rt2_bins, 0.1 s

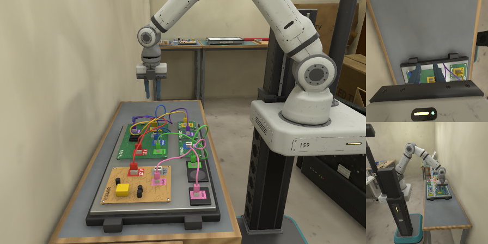R -126 -519 141, -8 1 -100, 4 100 0, 31. Base. Camera 873 -448 468, -91 4 -41, 5 100 -1

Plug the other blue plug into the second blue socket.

0 136 121 126 120 137 135 189 128 128 128
